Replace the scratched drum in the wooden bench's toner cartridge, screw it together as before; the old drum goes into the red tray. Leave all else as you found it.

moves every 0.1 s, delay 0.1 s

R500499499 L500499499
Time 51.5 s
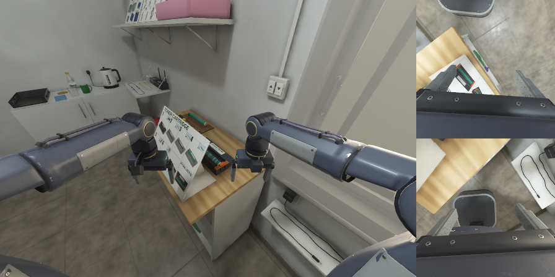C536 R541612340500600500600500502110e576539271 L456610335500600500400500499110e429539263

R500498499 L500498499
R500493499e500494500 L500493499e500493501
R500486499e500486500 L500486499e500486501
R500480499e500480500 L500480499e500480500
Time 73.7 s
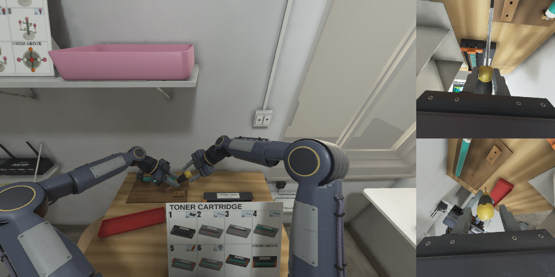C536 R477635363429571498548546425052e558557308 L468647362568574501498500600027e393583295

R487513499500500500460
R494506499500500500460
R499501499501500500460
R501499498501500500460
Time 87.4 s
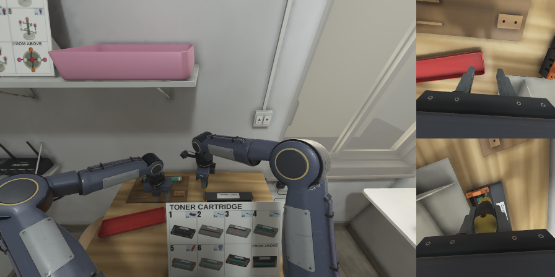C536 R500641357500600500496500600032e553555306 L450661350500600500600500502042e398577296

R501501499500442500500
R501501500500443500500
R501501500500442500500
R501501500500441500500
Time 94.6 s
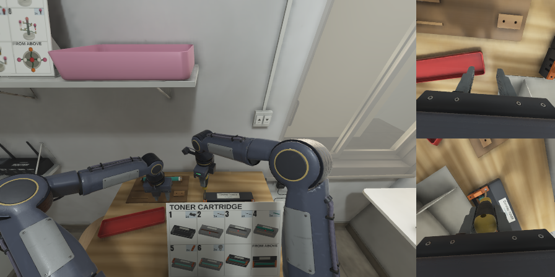C536 R500639357500600500555500583032e549552302 L450661349500600500600500502042e398577296

R500499499500557500500
R500499499500558500500
R500499499500558500500
R500499499500557500500
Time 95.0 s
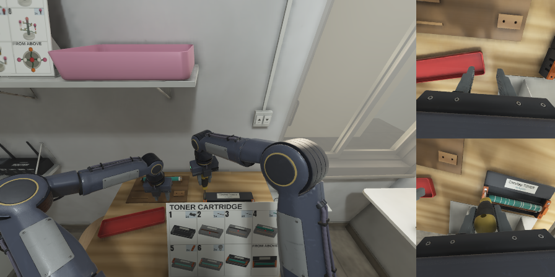C536 R499639357500600500599500512032e543550299 L450661349500600500600500502042e398577296

R501499499501557500500
R501499500501558500500
R501499500500556500500
R501499500500557500500
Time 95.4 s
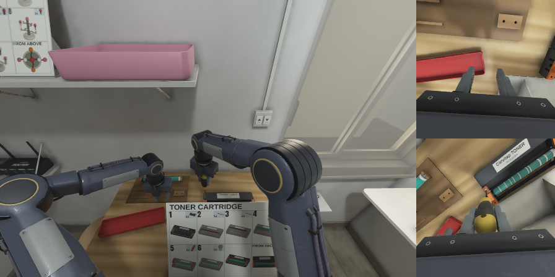C536 R499639357500600500575500434032e537549296 L450661349500600500600500502042e398577296

R501500499500558500500e487500495
R501499499501557500500 Le498504501
R502499500501555500500
R501501499500538500500
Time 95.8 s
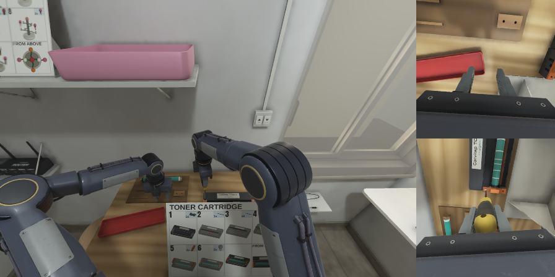C536 R499639358500600500500500400032e531549292 L450661349500600500600500502042e398578296

R501503499500518500500
R501504499500500500500
R501504499500486500500
R501503498500467500500
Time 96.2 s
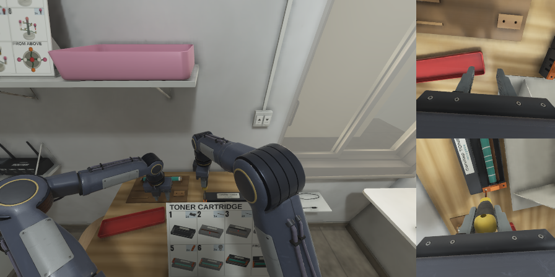C536 R499640358501600500494500400032e530550293 L450661350500600500600500502042e398578296

R501501498500451500500
R501501498500444500500
R502501499499442500500
R502501499499441500500
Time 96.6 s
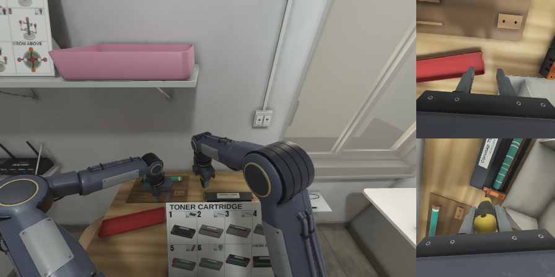C536 R499640357501600500566500425032e536550296 L450661350500600500600500502042e398578296

R502501499499443500500
R502501498500442500500
R502501498500442500500
R502501498500443500500
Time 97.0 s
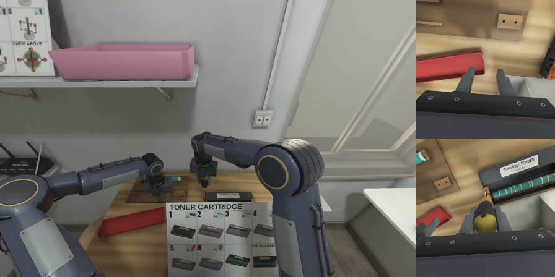C536 R499640357500600501600500500032e543551299 L450661350500600500600500502042e398578296

R502501499500442500500
R502501499500441500500
R502501499500442500500
R502501499500441500500
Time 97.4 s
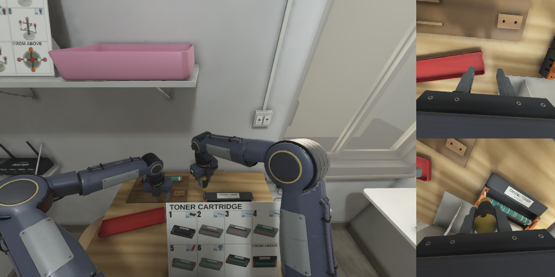C536 R499640357500600500566500575032e549553303 L450661350500600500600500502042e398578296

R502501499500442500500
R502501499500442500500
R502501499500441500500
R501501499500441500500
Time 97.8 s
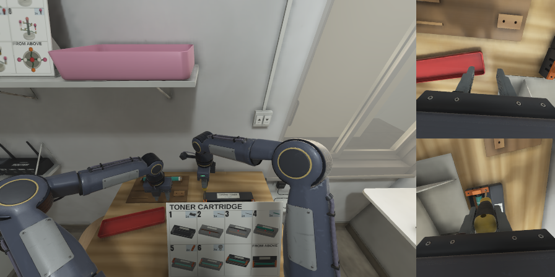C536 R500640357500600500487500599032e554555306 L450661350500600500600500502042e398578296

R501501500500441500500
R501501500500443500500
R501501500500442500500
R501501499500441500500
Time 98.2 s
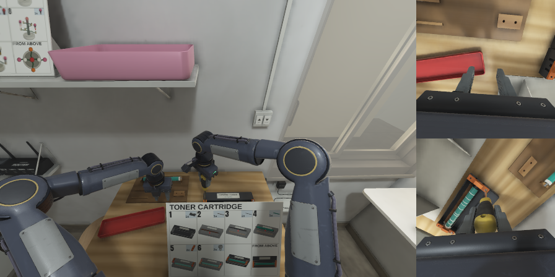C536 R500640357500600500416500554032e558559310 L450661350500600500600500502042e398578296

R501501500500446500500
R501497499500469500500
R502493499500497501500
R502493499500525500500
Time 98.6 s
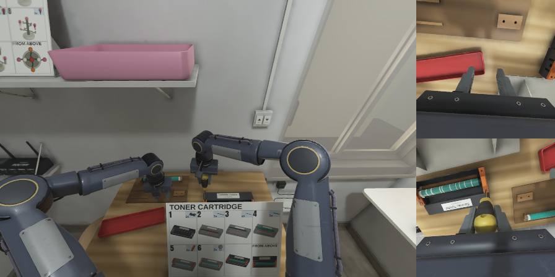C536 R500639357500600500401500512032e561561311 L450661349500600500600500502042e398577296

R501497499500546500500
R500499498500555500500
R500499498500556500500
R501498498500558500500
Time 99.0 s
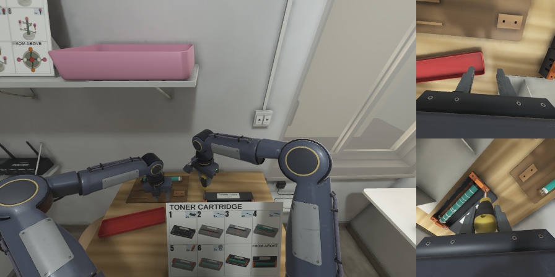C536 R500639357500600500436500577032e557557308 L450661349500600500600500502042e398577296

R501498499500557500500
R500499499500557500500
R500499499500557500500
R500499498500557500500
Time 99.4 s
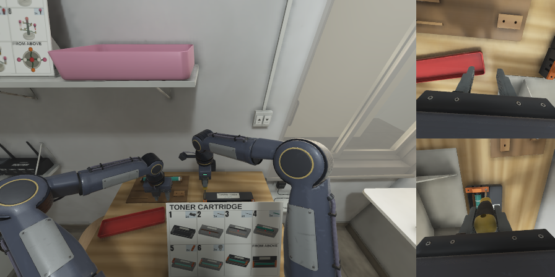C536 R500639357500600500515500599032e552554305 L450661349500600500600500502042e398578296

R500499498500558500500
R500499499500557500500
R500499499500559500500
R501499499500558500500
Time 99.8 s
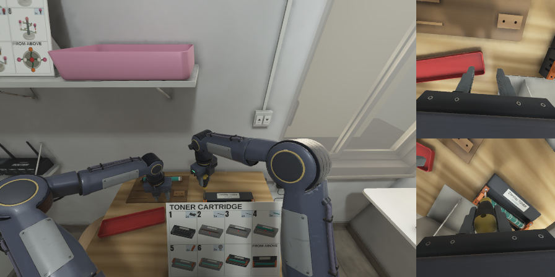C536 R499639357500600500585500553032e547551301 L450661349500600500600500502042e398578296

R501499499500558500500
R501499500500558500500
R500499500500557500500
R500499499500557500500
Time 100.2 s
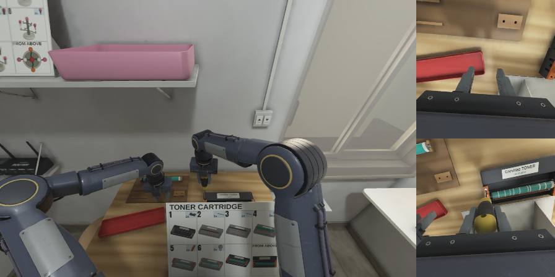C536 R499639357500600500595500470032e541550297 L450661349500600500600500502042e398578296

R501499499500557500500
R501500500500557500500
R501500500500558500500e487500495
R501499499500558499500
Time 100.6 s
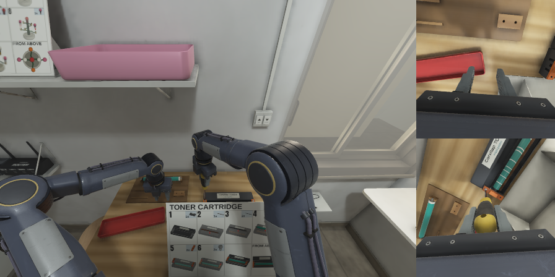C536 R499639358500600499540500408032e535549294 L450661349500600500600500502042e398578296

R502499499500554500500
R501500499501538500500
R502502499501518500500
R501504499500501500500
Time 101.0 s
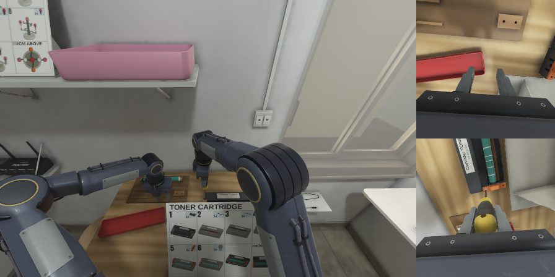C536 R499639358500600500485500401032e530549292 L450661350500600500600500502042e398578296

R501505499500490500500
R501503499500490500500
R501501499
hold
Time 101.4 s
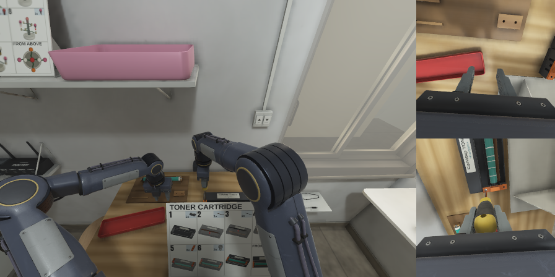C536 R499640358500600500495500400032e531550293 L450661350500600500600500502042e398578296

hold
R501501498500476500500
R501501498500453500500
R502501498500442500500
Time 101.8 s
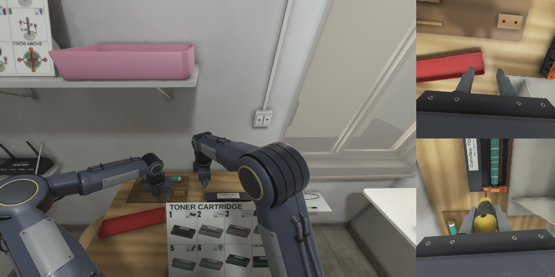C536 R499640358501600500527500404032e533550294 L450661350500600500600500502042e398578297

R502501498499441500500
R502501499499442500500
R502501499500442500500
R502501498500442500500
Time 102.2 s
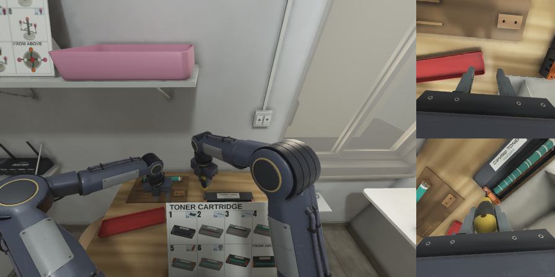C536 R499640357500600500591500458032e540550298 L450661350500600500600500502042e398578296

R502501498500442500500
R502501499500441500500
R502501499500441500500
R502501499500442500500
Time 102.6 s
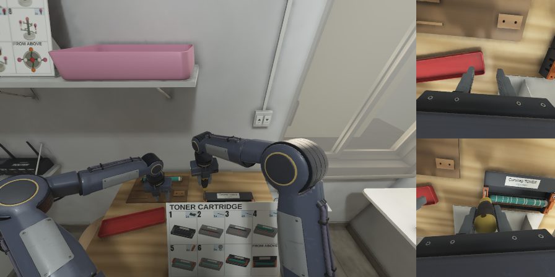C536 R499640357500600500591500541032e546552301 L450661350500600500600500502042e398578296

R502501499500441500500
R502501499500442500500
R501501499500442500500
R501501499500441500500
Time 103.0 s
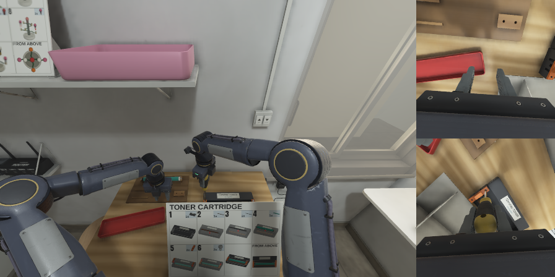C536 R499640357500600500529500596032e552554305 L450661350500600500600500502042e398578296

R501501499500441500500
R502501499500441500500
R502501499500441500500
R501501500500442500500
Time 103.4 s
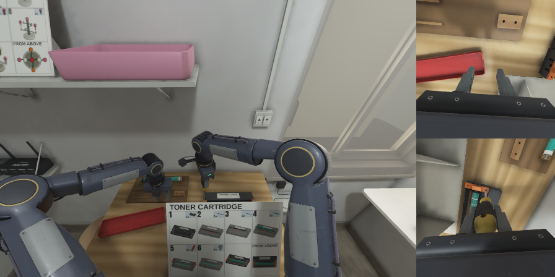C536 R499640357500600500447500585032e556557309 L450661350500600500600500502042e398578296

R501501500500440500500
R501501499500442501500
R501501499500446501500
R501497499500468500500
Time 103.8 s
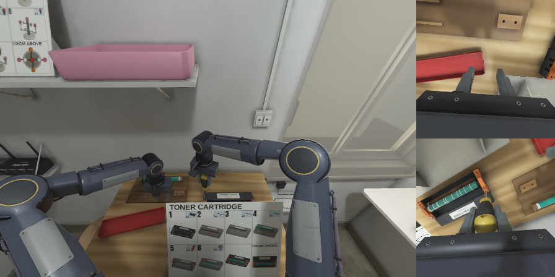C536 R499640357500600500401500517032e560561312 L450661350500600500600500502042e397578296

R501493499500496500500
R501493499500525500500
R501496499500546500500
R501499498500556500500
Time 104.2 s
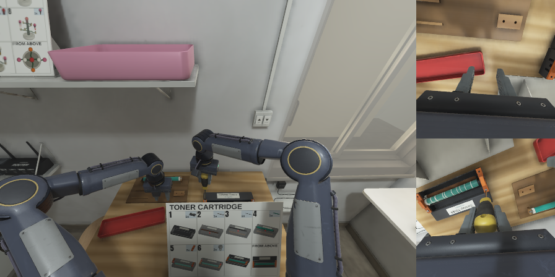C536 R500639357500600500410500543032e559559310 L450661349500600500600500502042e398578296

R501499498500557500500
R500499499500556500500
R500499499500557500500
R500499499500558500500e491495494
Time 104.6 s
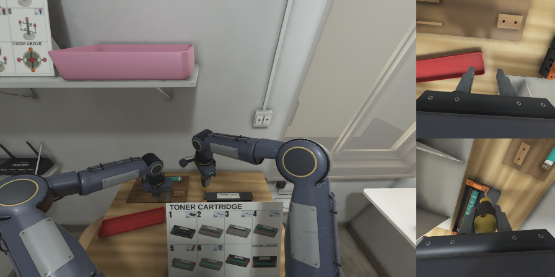C536 R499639357500600500474500597032e555556307 L450661349500600500600500502042e398578296

R501499498500557500500
R501499499500557500500
R501498499501558500500
R500498499501557500500
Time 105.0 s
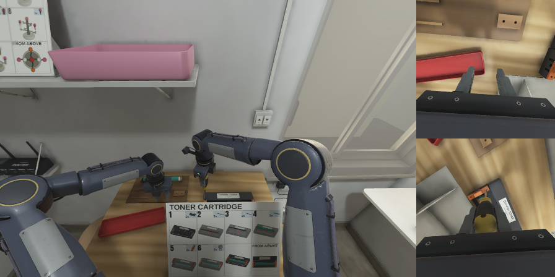C536 R499638357500600500556500583032e550553303 L450661349500600500600500502042e398577296

R500499498500557500500
R500500499500557500500
R501500500500556500500
R501499499500558500500
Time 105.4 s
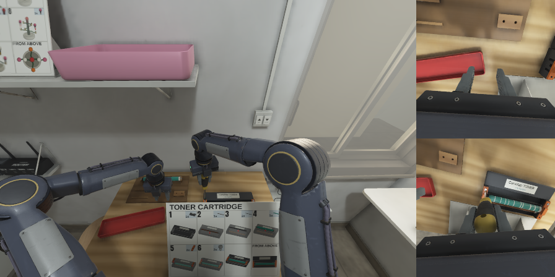C536 R499639357500600500599500513032e545551300 L450661349500600500600500502042e398577296

R501499499500558500500
R500499499500557500500
R501499499500558500500
R501499499501558500500
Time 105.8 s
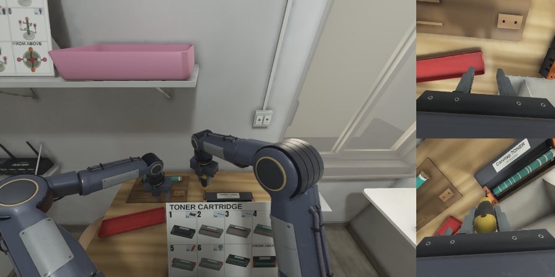C536 R499638357500600499575499434032e538550296 L450661349500600500600500502042e398578296

R501499499501558500500
R501499499500557500500
R501499500500553500500
R501501500500539500500
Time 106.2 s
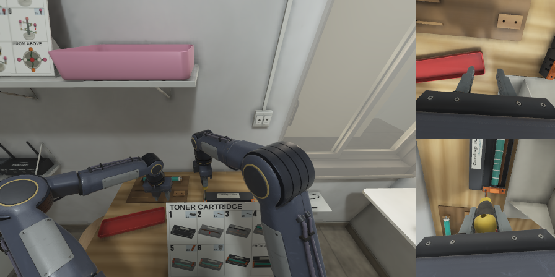C536 R499638357500600499500499400032e532549293 L450661349500600500600500502042e398578296

R501502499501519500500
R502504499501501500500
R502505499500485500500
R501503499499467500500
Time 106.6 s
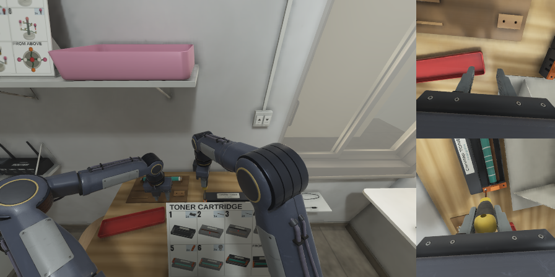C536 R499640358500600500494500400032e531550293 L450661350500600500600500502042e398578296

R501501498500451500500
R501501498500444500500
R501501498500441500500
R502501499499442500500
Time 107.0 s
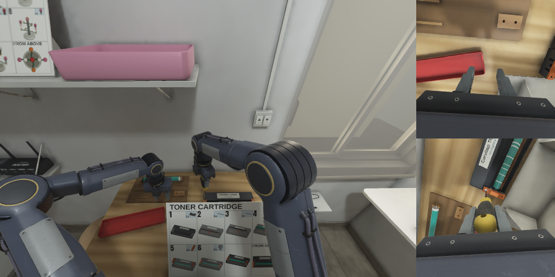C536 R499640357500600501566500425032e537550296 L450661350500600500600500502042e398578296

R502501499499443500500
R502501498500442500500
R502501498500442500500
R502501499500442500500
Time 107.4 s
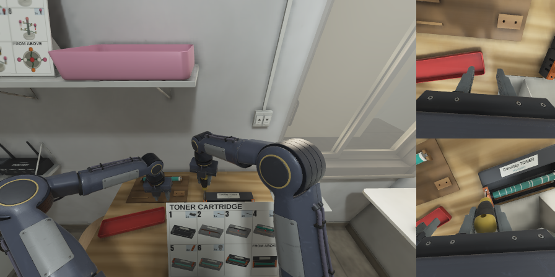C536 R499640357500600500600500510032e544551300 L450661350500600500600500502042e398578296

R502501499500441500500
R502501499500441500500
R502501499500442500500
R501501499500442500500
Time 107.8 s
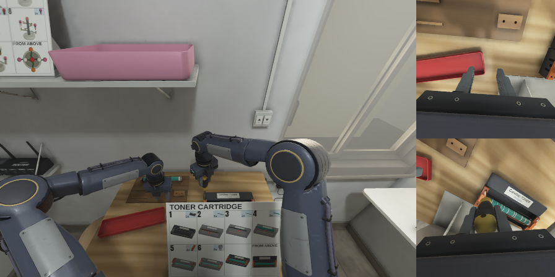C536 R499640357500600500557500582032e549553303 L450661350500600500600500502042e398578296

R501501499500442500500
R501501499500442500500
R502501499500441500500
R502501499500441500500
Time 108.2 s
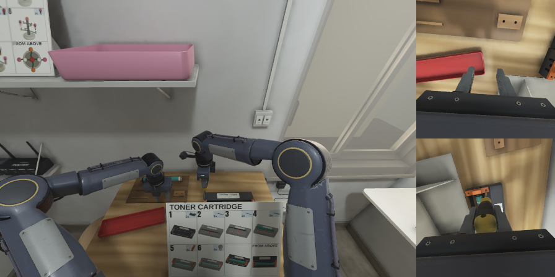C536 R499640357500600500485500599032e554556307 L450661350500600500600500502042e398578296

R501501499500443500500
R501501499500443500500
R501501500500441500500
R501501500500441500500
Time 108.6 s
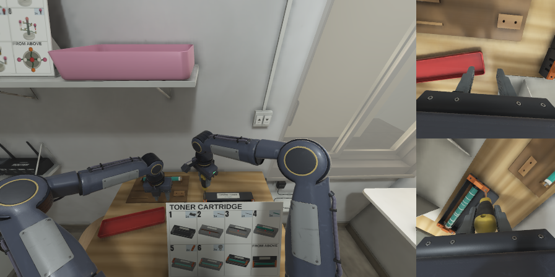C536 R499640357500600500416500555032e559559310 L450661350500600500600500502042e398578296

R501500499500445500500
R501500499500465500500e508510508
R501500499500487501500
hold
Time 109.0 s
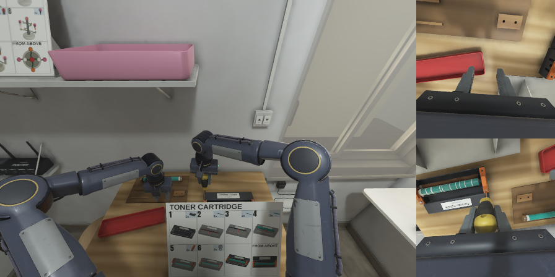C536 R500640357500600500400500506032e562562313 L450661349500600500600500502042e398577296

hold
R500496499500503500500
R501493499500509500500
R501494499500527500500
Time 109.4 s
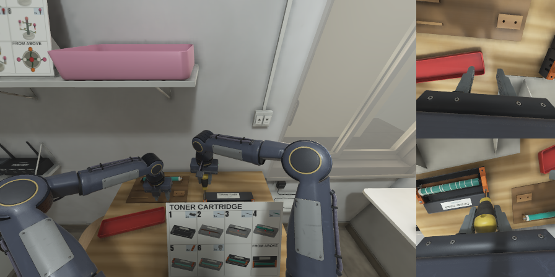C536 R500639357500600500401500511032e562562312 L450661349500600500600500502042e398577296

R501497499500547500500
R501498499500556500500
R501498498500557500500
R501499498500558500500
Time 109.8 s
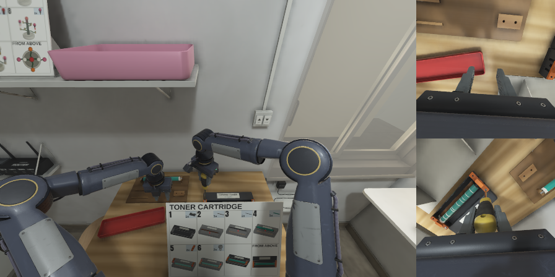C536 R500638357500600500435500576032e558558309 L450661349500600500600500502042e398577296

R500499499500558500500
R500499499500557500500
R500499499500558500500
R501499498500557500500
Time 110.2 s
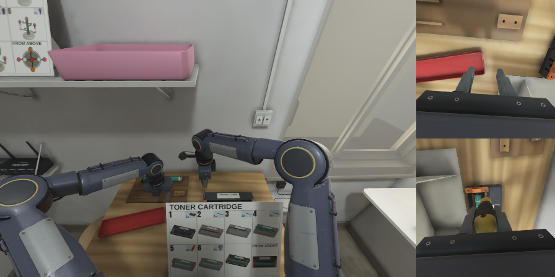C536 R499638357500600500515500599032e553554305 L450661349500600500600500502042e398577296

R501499499500558500500
R500499499500557500500
R500499499500557500500
R501499499500558500500
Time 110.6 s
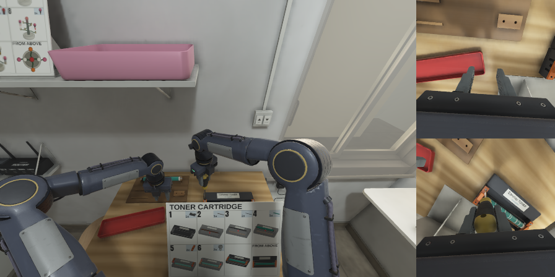C536 R499638357500600500584500554032e548552302 L450661349500600500600500502042e398577296

R501499499500558500500
R500499499500557500500
R500499499500558500500
R501499499500557500500
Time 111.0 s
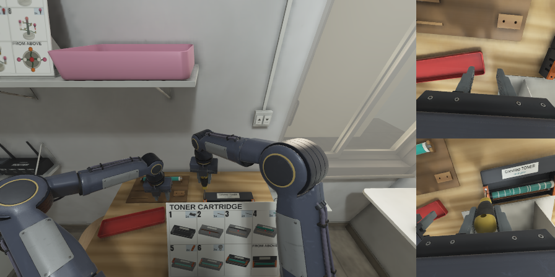C536 R499638357500600500595500470032e542550298 L450661349500600500600500502042e398577296

R502499499500557500500
R501499499500558500500
R501499500500557500500
R501499500500557499500
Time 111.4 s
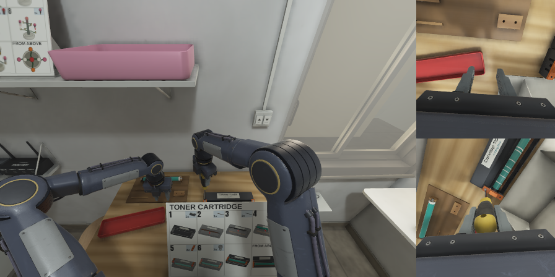C536 R499638357500600500541500409032e536549295 L450661349500600500600500502042e398577296

R501500499500555499500
R501501499501539500500
R501502499501519500500
R501504499500500500500
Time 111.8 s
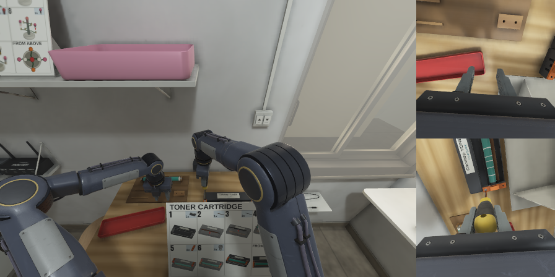C536 R499639358500600500485500401032e531549292 L450661350500600500600500502042e398577296

R501504499500486500500
R502503499500467500500
R501500498500451500500
R501500498499444500500
